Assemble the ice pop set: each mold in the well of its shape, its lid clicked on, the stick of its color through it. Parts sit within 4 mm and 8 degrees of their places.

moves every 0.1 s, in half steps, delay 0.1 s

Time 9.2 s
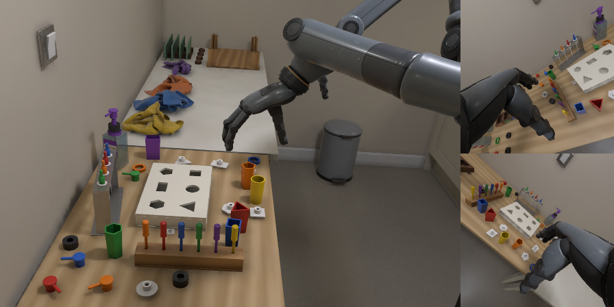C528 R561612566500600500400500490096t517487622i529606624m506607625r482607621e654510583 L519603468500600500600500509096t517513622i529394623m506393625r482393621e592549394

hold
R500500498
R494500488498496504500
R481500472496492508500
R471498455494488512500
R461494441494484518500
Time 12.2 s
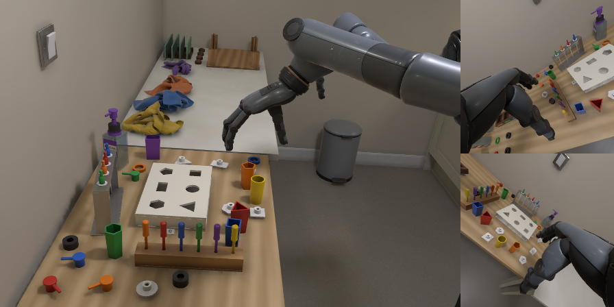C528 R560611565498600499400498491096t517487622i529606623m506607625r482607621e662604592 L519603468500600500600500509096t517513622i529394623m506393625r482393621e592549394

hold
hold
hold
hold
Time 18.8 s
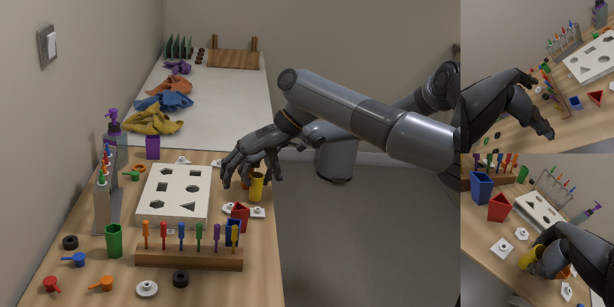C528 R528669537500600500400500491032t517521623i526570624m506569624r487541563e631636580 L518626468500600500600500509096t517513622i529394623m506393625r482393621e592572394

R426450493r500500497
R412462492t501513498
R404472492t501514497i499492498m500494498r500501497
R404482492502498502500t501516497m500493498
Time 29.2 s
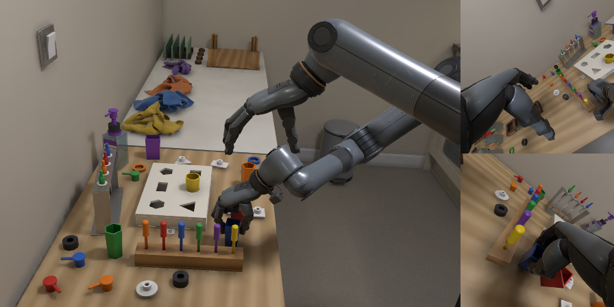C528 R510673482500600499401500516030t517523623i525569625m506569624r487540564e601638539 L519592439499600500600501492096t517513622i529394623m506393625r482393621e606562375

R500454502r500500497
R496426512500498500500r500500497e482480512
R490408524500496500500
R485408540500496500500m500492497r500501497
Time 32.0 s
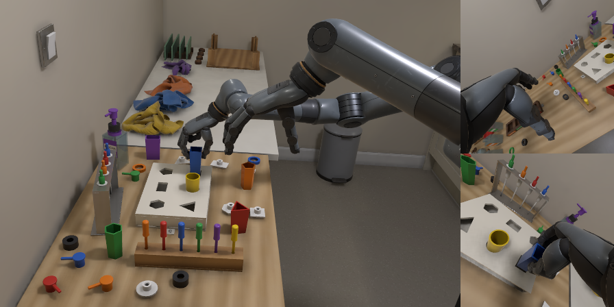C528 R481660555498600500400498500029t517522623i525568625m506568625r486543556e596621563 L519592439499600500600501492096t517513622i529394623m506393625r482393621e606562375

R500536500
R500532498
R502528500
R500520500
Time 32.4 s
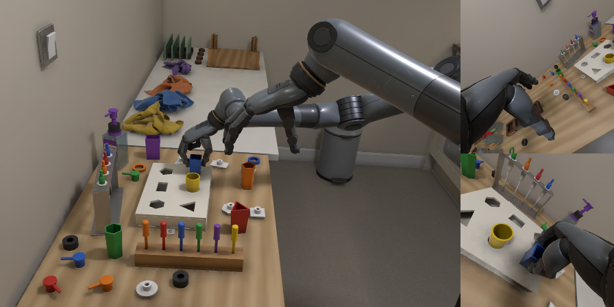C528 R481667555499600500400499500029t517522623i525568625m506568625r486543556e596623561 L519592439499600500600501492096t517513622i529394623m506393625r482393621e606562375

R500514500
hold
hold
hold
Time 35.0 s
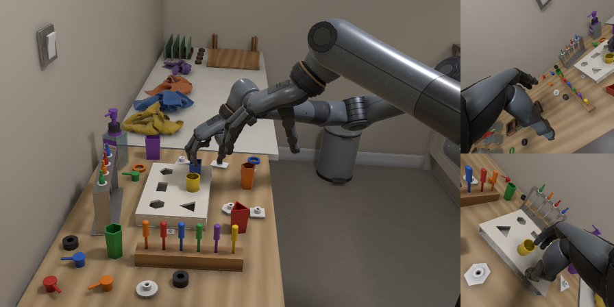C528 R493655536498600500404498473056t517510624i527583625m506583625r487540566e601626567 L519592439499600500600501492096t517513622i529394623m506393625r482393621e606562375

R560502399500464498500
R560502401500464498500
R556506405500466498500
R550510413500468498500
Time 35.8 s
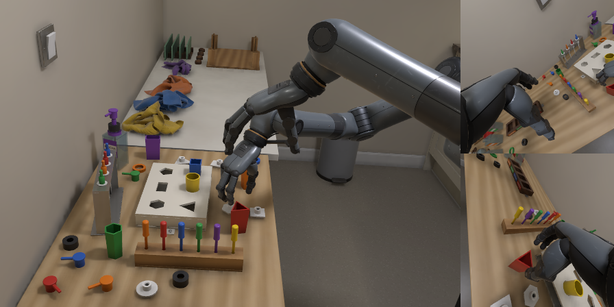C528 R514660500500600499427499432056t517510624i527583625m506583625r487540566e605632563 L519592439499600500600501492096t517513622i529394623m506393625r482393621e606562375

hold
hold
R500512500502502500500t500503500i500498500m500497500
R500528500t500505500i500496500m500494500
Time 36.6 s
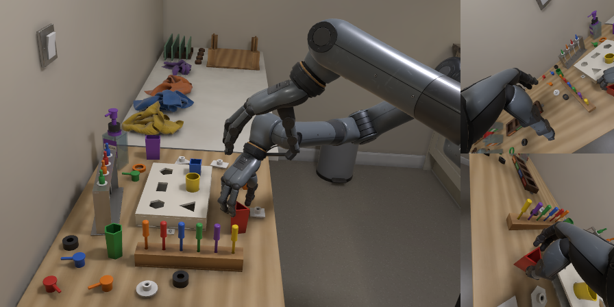C528 R514668500500600499427500432046t517515624i526578625m506577625r487540566e607634562 L519592439499600500600501492096t517513622i529394623m506393625r482393621e606562375

R502514500t500504500i499494500m500494500
Rt500504500i499494500m500494500
Rt500504500i499494500m500494500
R500500500t500505500i499493500m500494500
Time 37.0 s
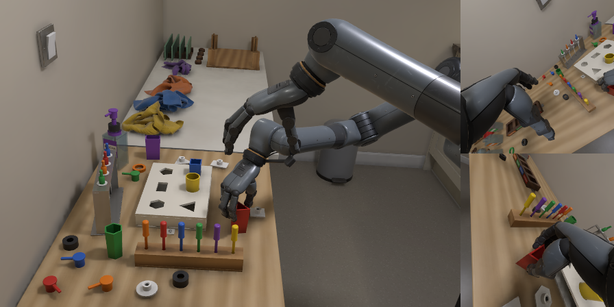C528 R514672500500600499427499432034t517520624i526570625m506569625r487540566e608635562 L519592439499600500600501492096t517513622i529394623m506393625r482393621e606562375

Rt500500499i500496500m500493500
Ri500499499m500493499
Rt500501500m500492499
Rt500502500m500492499
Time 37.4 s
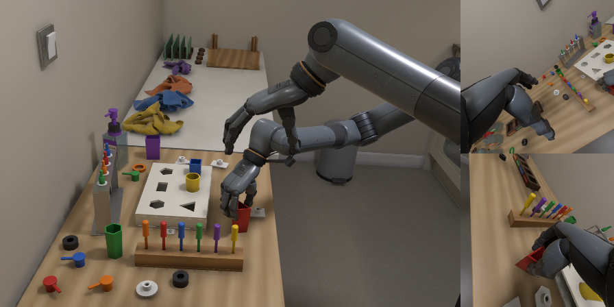C528 R514672500500600499427499432030t517518623i525566625m506563626r487540566e608635562 L519592439499600500600501492096t517513622i529394623m506393625r482393621e606562375

Rt500502500m500493499
Rt500506499i500499500m500497498
Rt501512498i500496499m500495497r500500499
Rt501518497i499493499m500493496r500500497
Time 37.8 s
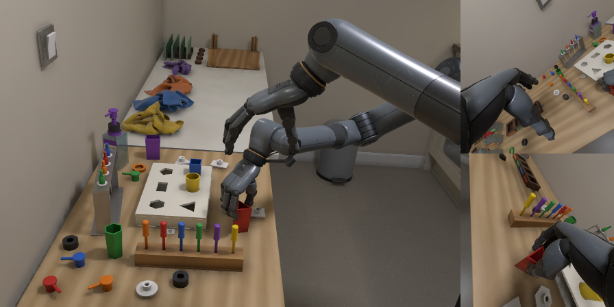C528 R514672500500600499427499432029t517518624i525566624m506560626r487540566e608635562 L519592439499600500600501492096t517513622i529394623m506393625r482393621e606562375

Rt501519497i499492498m500491496
Rt500513498i500495499m500493497r500500497
Rr500500497
R500496500r500500497
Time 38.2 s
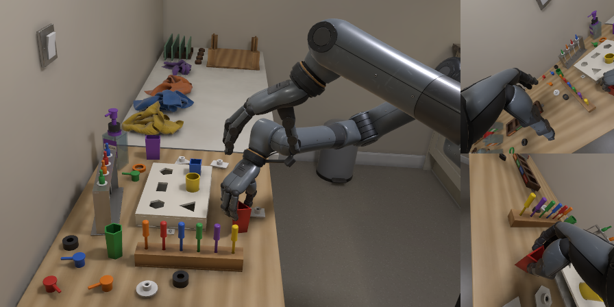C528 R514672500500600499427499432026t517520624i525566625m506560625r487540563e608635562 L519592439499600500600501492096t517513622i529394623m506393625r482393621e606562375

R500480500500506500500r500500497
R496460502500512500500
R482448506500522500500r500501497
R464444511500530500500
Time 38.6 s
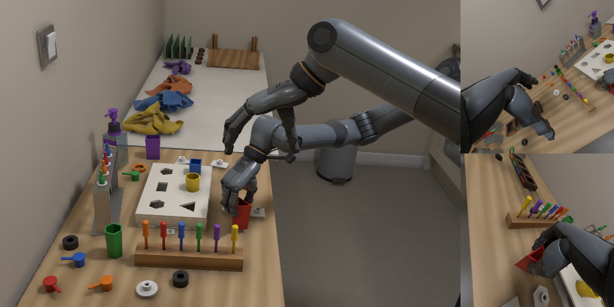C528 R513667500500600499423499436026t517520624i525566625m506560625r487540559e606634562 L519592439499600500600501492096t517513622i529394623m506393625r482393621e606562375

R452446513500534500500
R444454517500536500500r500501499
R438468519500536500500
R434482519500536502500t501513498m500492497r500501499
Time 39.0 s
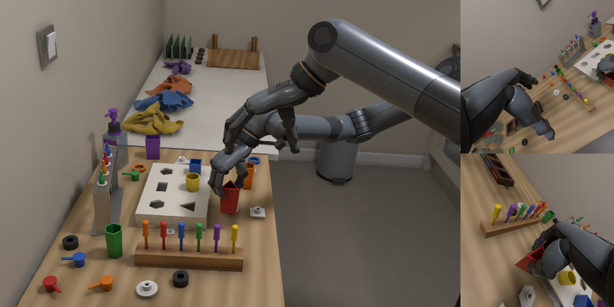C528 R504657503500600499411500455026t517520624i525566625m506560625r487541557e601631558 L519592439499600500600501492096t517513622i529394623m506393625r482393621e606562375

R432494521502536502500t501515497i500494498m500491496r500501499
R430500521502534502500t501516497i499493498
R430504521500534502500t501517496m500490495
R436508521500532502500
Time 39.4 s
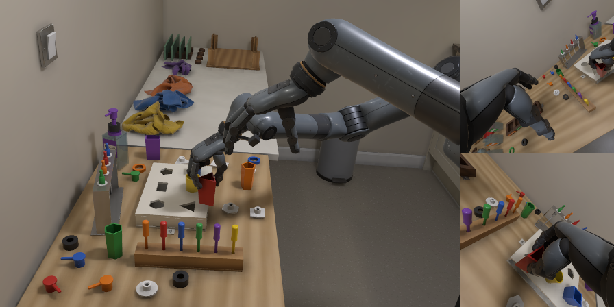C528 R490655507500600499402500480026t517520624i525566624m506560625r486543556e593626550 L519592439499600500600501492096t517513622i529394623m506393625r482393621e606562375

R454516515500526502500
R474520508500518502500
R492516504500510502500
Rt501514497i500494498m500492496
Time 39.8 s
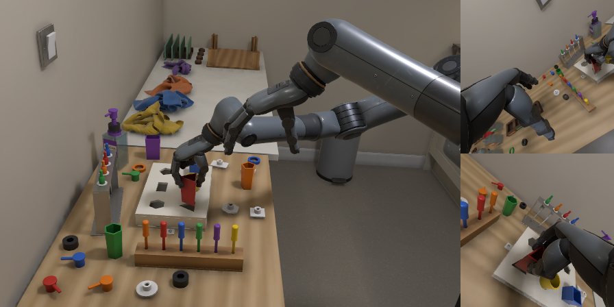C528 R479658510500600499400500501026t517521623i525566624m506560625r486543556e588622542 L519592439499600500600501492096t517513622i529394623m506393625r482393621e606562375

Rt500512498i500495499m500493497
R500500500
hold
R500502498502500500500
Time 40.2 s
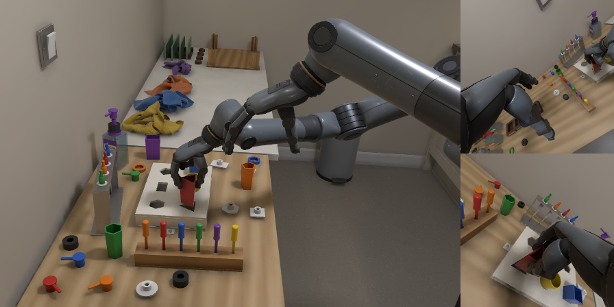C528 R479659511499600499400499501026t517520624i525566625m506560625r486543556e588622543 L519592439499600500600501492096t517513622i529394623m506393625r482393621e606562375

R500506498
R500514498500500498500
R500522498
R500530500
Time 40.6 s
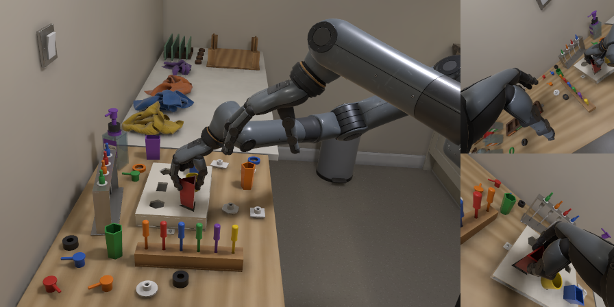C528 R479661510500600499400500501026t517520624i525566625m506560625r486543556e588622541 L519592439499600500600501492096t517513622i529394623m506393625r482393621e606562375

R502534502
R502534502
R500528500
R500520500
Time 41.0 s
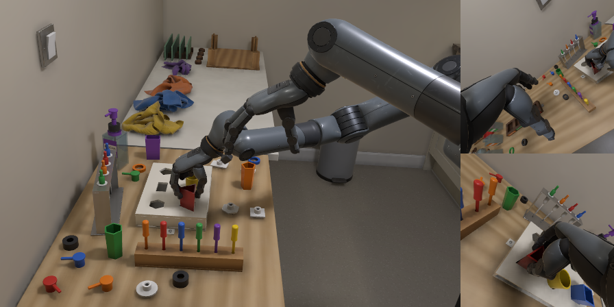C528 R479667510500600499400500501026t517520624i525566625m506560625r486543556e589623541 L519592439499600500600501492096t517513622i529394623m506393625r482393621e606562375

R500512498
R500506500
R500502500
hold
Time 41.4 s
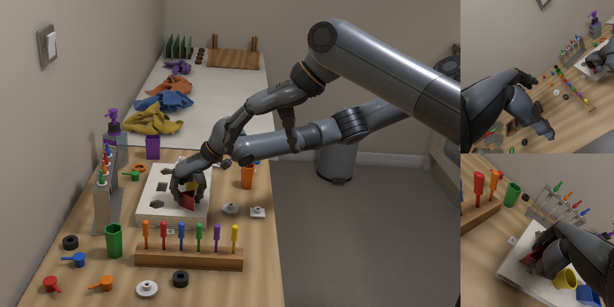C528 R479670510500600499400500501026t517520624i525566625m506560625r486543556e589624540 L519592439499600500600501492096t517513622i529394623m506393625r482393621e606562375

hold
Rt500506499i500498499m500496499
Rt501500500i500499500m500499500
Rt500499500i500501500m500501500
Rt500499500i500502500m500502499
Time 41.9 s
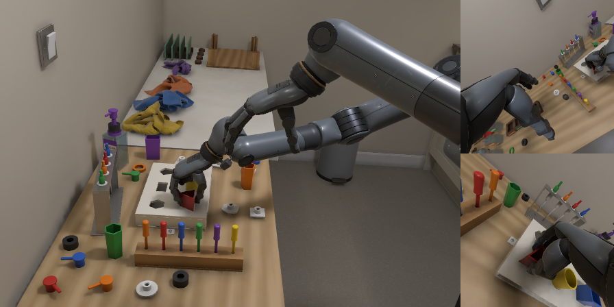C528 R479670510500600499400500501028t517519624i525566624m506561626r486543556e589624540 L519592439499600500600501492096t517513622i529394623m506393625r482393621e606562375

Rt499498500i500503500m500503500
Rt500497500i500503500m500503500
Rt500493500i501510500m500513500r500499504
Rt500493500i501511500m500517499r500497506
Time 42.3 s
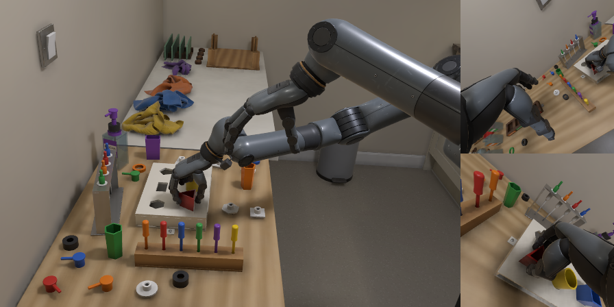C528 R479670510500600499400500501034t517516624i526570625m506564625r486543556e589624540 L519592439499600500600501492096t517513622i529394623m506393625r482393621e606562375

Rt500497500i501508500m500513499r500498507
Rt500501500i500503500r500499506
Rt500503500m500501500r500500504
Rr500500503
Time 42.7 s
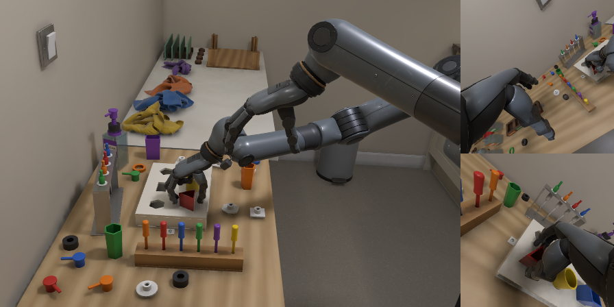C528 R479670510500600499400500501051t517512624i526579625m506579625r487540564e589624540 L519592439499600500600501492096t517513622i529394623m506393625r482393621e606562375

R502488500
R502470500
R502450502
R506434502
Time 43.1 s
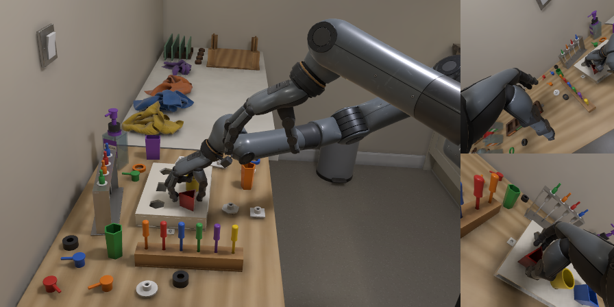C528 R479666510500600499400500501049t517514624i526579625m506579625r487540567e589623541 L519592439499600500600501492096t517513622i529394623m506393625r482393621e606562375

R526442504500498500500e509502536
R558468509500496500500
R584496516500494500500
R598512520500494500500
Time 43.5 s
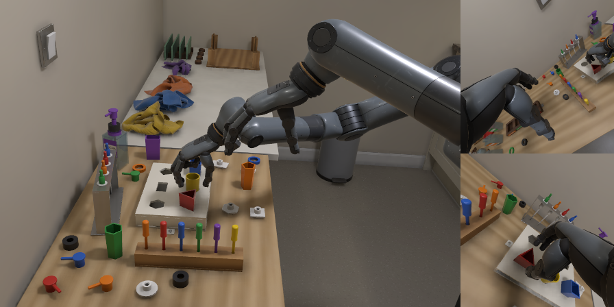C528 R485657511499600500400499500049t517514624i527579625m506579625r487540567e592625548 L519592439499600500600501492096t517513622i529394623m506393625r482393621e606562375

R600522520500494498500
R600530518500494498500
R596536518500494498500
R596542518500496498500
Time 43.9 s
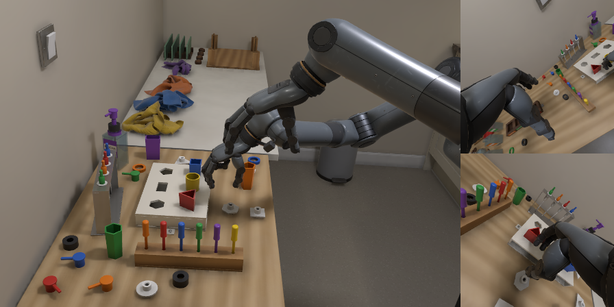C528 R509661516499600500400499495049t517514624i526579625m506579625r487540567e612638562 L519592439499600500600501492096t517513622i529394623m506393625r482393621e606562375

R588544516500496498500
R576546515500494498500
R556544511
R530540505500496498500
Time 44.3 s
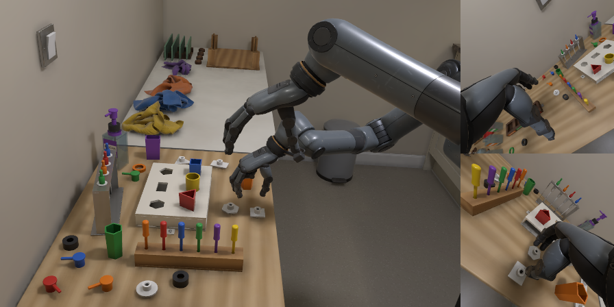C528 R525669519499600500400499492049t517514624i527579625m506579625r487540567e625643568 L519592439499600500600501492096t517513622i529394623m506393625r482393621e606562375

R510528502
R502514500
hold
hold
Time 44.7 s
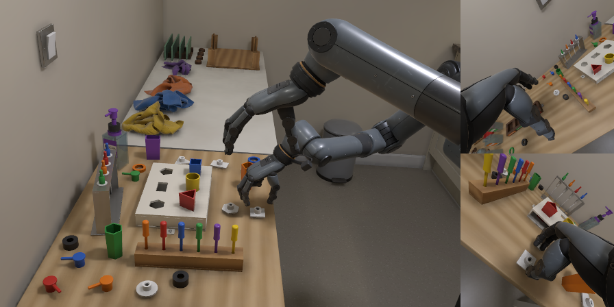C528 R529675520499600500400499490049t517514624i527579625m506579625r487540567e630644569 L519592439499600500600501492096t517513622i529394623m506393625r482393621e606562375

hold
R500504500t500505500i500495500m500495500
R500510498
R500512498t500505500i500495500m500495500
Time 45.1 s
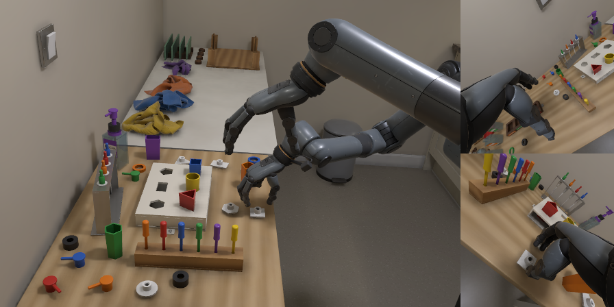C528 R529676520500600500400500490044t517516624i526577625m506577625r487540567e630644569 L519592439499600500600501492096t517513622i529394623m506393625r482393621e606562375

R500512500t500504500i500495500m500495500
R500514500t500504500i500495500m500495500
R500518500t500504500i500495500m500495500e502500504
R500516500t499504500i500495500m500495500
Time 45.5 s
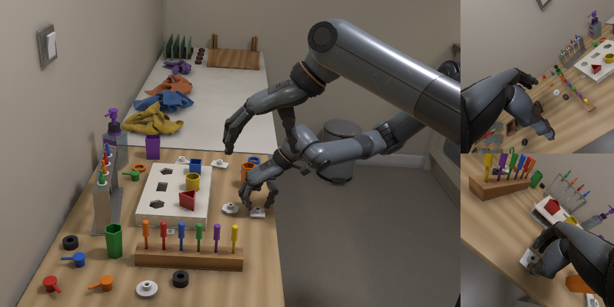C528 R529680520500600499400500490031t517522624i526570625m506570625r487540567e630644569 L519592439499600500600501492096t517513622i529394623m506393625r482393621e606562375

R500512500t499505500i500495500m500495500
R502510500t500505500i500495500m500495500
R502510500t500505500i500495500m500495500
Rt500505500i499495500m500495500
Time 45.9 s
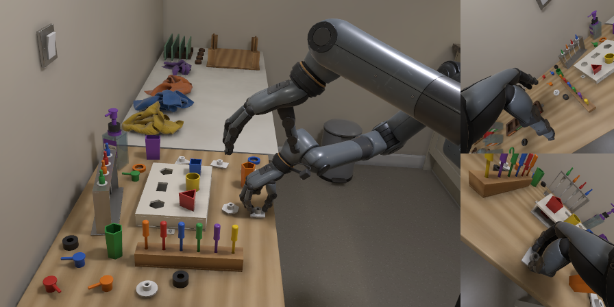C528 R529682520500600500400500490020t517528624i525564625m506563625r487540567e631645569 L519592439499600500600501492096t517513622i529394623m506393625r482393621e606562375

Rt500505500i499495500m500495500
Rt500506500i500499500m500495500
Rt500507500m500499500
Rt501506498i500496499m500497499
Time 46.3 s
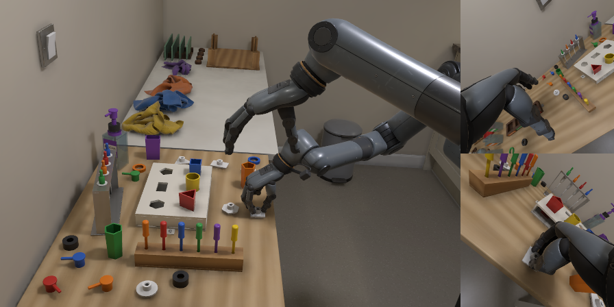C528 R529682520500600499400499490014t516530625i525562625m506560625r487540567e631645569 L519592439499600500600501492096t517513622i529394623m506393625r482393621e606562375

Rt502514496i499492498m500494497r500500498
Rt502520493i499488497m500489495r500500497
Rt502522492i499489496m500489495
R500500500t502522492i499488496m500488495r500500497
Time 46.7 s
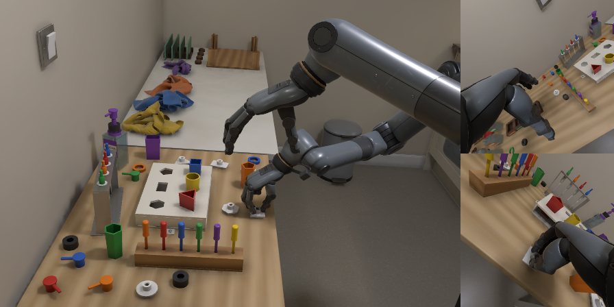C528 R529682519500600499400500490011t516532624i525559625m506559625r487540564e631645569 L519592439499600500600501492096t517513622i529394623m506393625r482393621e606562375

R500482500r500500497
R496462504500502500500r500500497
R476444518
R455440533500502500500t503522492r500500497
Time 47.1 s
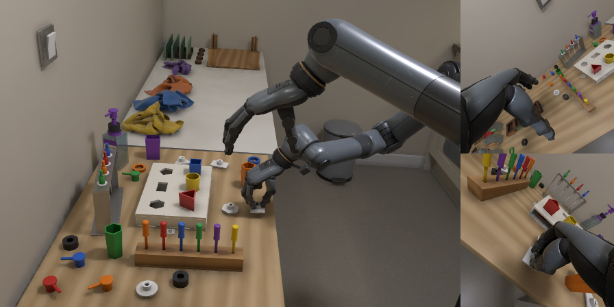C528 R528677520500600499400500491010t516532624i525559625m506559625r487540561e630644569 L519592439499600500600501492096t517513622i529394623m506393625r482393621e606562375

R437442545500502500500
R429450553
R425454555500502500500r500501498
R425458555
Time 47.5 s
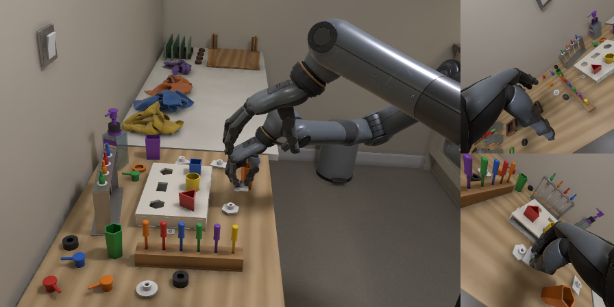C528 R514665530500600499400500492010t516532624i525559625m506559625r487540558e620639570 L519592439499600500600501492096t517513622i529394623m506393625r482393621e606562375

R425458557500502500500
R423462557500504500500r500502499
R421468559
R423478559
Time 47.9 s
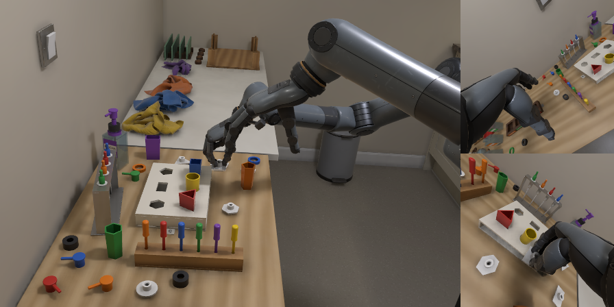C528 R498657543501600499400501494010t516532624i525559625m506559625r486542556e608630569 L519592439499600500600501492096t517513622i529394623m506393625r482393621e606562375

R427490555500502500500
R439504547
R459516531502502502500
R478522516
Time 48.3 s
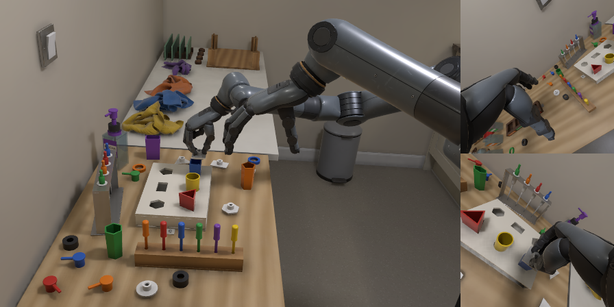C528 R482656554501600499400501495010t516532624i525559625m506559625r486543556e595620564 L519592439499600500600501492096t517513622i529394623m506393625r482393621e606562375

R492516506
R500508502
hold
hold
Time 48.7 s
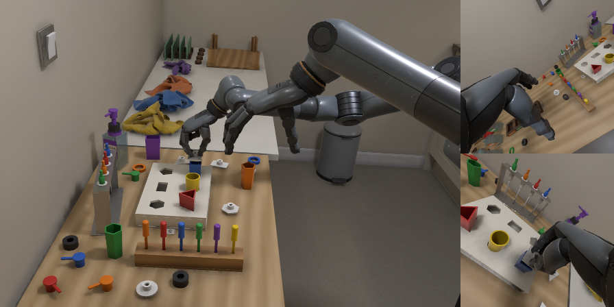C528 R481658555501600499400501496010t516532624i525559625m506559625r486543556e594620563 L519592439499600500600501492096t517513622i529394623m506393625r482393621e606562375

R500502496510498488500
R498504494518496480500
R498504496514496484500
R500508498
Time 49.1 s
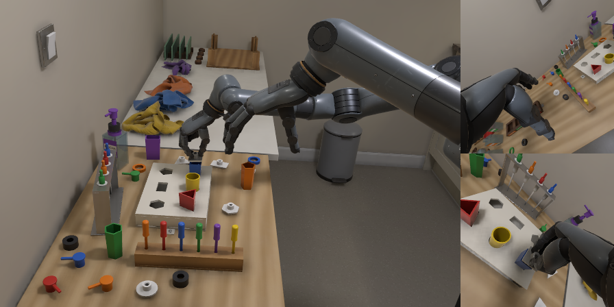C528 R481659554510599508401511494010t517532624i525559625m506559625r486543556e590616559 L519592439499600500600501492096t517513622i529394623m506393625r482393621e606562375

R500506498
R498502498
R496500496
R494502494500500502500
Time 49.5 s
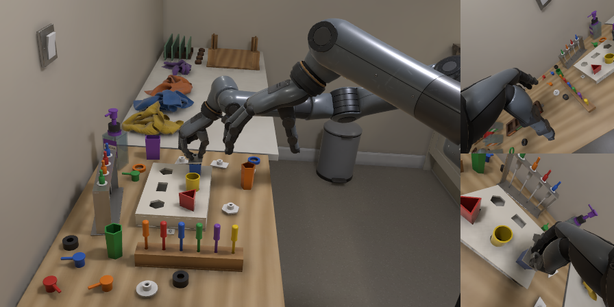C528 R481660554511599508401512494010t517532624i525559625m506559625r486543556e589615558 L519592439499600500600501492096t517513622i529394623m506393625r482393621e606562375

R498502496494500506500
R504504502490500510500
R506506508488500512500
R506506508486500512500
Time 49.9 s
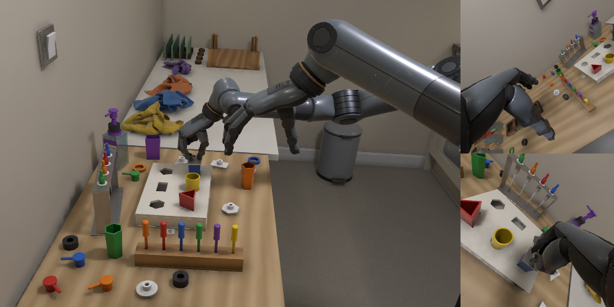C528 R481661554506600504400506493010t517532624i525559625m506559625r486543556e591617559 L519592439499600500600501492096t517513622i529394623m506393625r482393621e606562375

R506508506492500508500
R504510502
R502510500
hold
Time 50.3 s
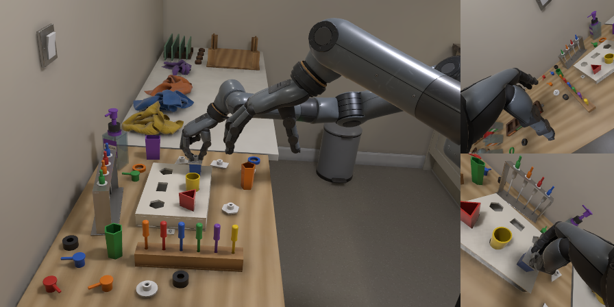C528 R482661555500600499400500493010t516532624i525559625m506559625r486543556e595621563 L519592439499600500600501492096t517513622i529394623m506393625r482393621e606562375

hold
R500518500
R500528500
R500536498
R500544498
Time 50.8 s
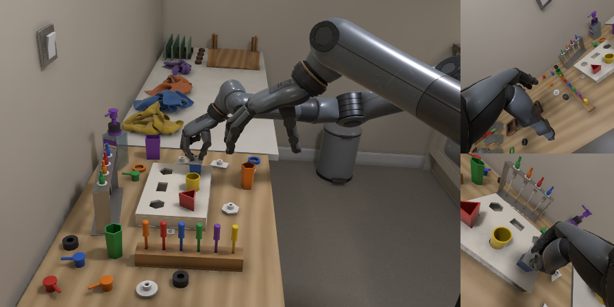C528 R482661555500600499400500493010t516532624i525558625m506558625r486543556e595621562 L520591439499600500600501492096t517513622i529394623m506393625r482393621e606562375

R500548498
R500550500
R500552500
R502550500
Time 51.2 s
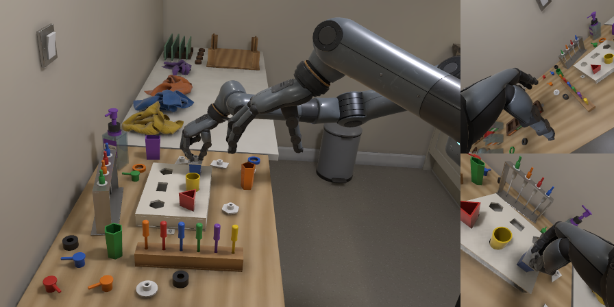C528 R482662555499600499400499493010t516532624i524558625m506558625r486543556e594620562 L520591439499600500600501492096t517513622i529394623m506393625r482393621e606562375

R502538500
R500524500
R500512500
R502502502
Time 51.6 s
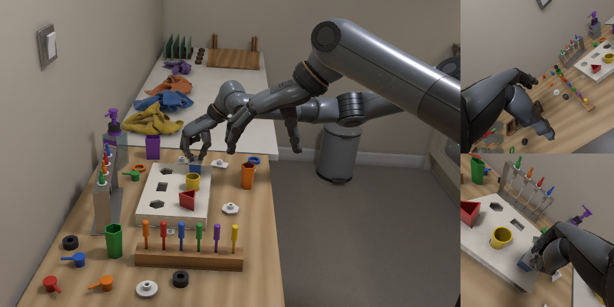C528 R482662555500600499400500493010t516531624i524558625m506558625r486543556e594621562 L519592439499600500600501492096t517513622i529394623m506393625r482393621e606562375

R502500500
R500500500
hold
hold
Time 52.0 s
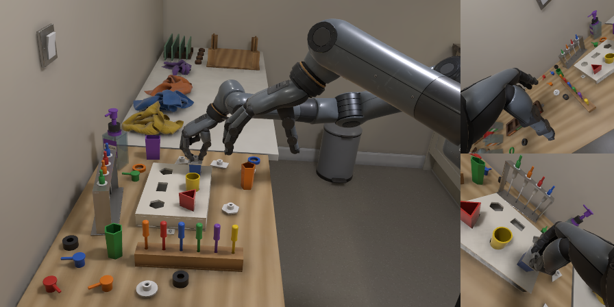C528 R482662555501600499400501493010t516532624i525558625m506558625r486543556e594621562 L519592439499600500600501492096t517513622i529394623m506393625r482393621e606562375

Rt502517495i499492497m500492496
Rt501506499i500497499m500497499
Rt500499500i500501500m500501500
Rt500499500i500501500 L500500500
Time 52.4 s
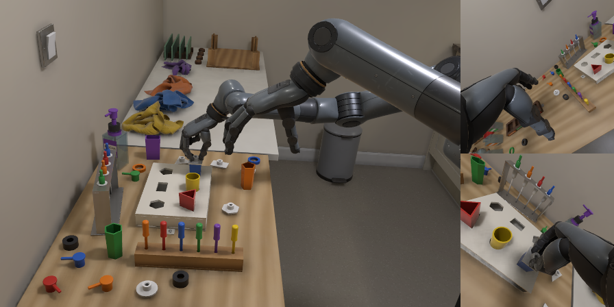C528 R482662555501600499400501493012t516530624i525559625m506559625r486543556e595621562 L519592439499600500600501492096t517513622i529394623m506393625r482393621e606562375

Rt500499500i500502500m500502500
Rt500499500i500502500m500503500
Rt500495500i501507500m500507500r500499502
Ri501509500m500508500r500499505
Rt500498500i501508500m500505500r500499505
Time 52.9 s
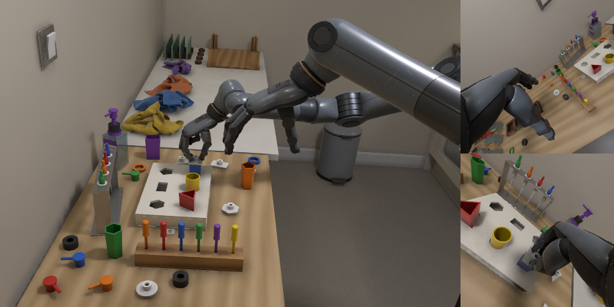C528 R482662555501600499400501493021t516526624i525564625m506565625r486542557e595621562 L519592439499600500600501492096t517513622i529394623m506393625r482393621e606562375

Rt501501500i500504500m500501500r500499505
R500496500i500499500r500499505
R500480500r500499504
R502460500r500499503
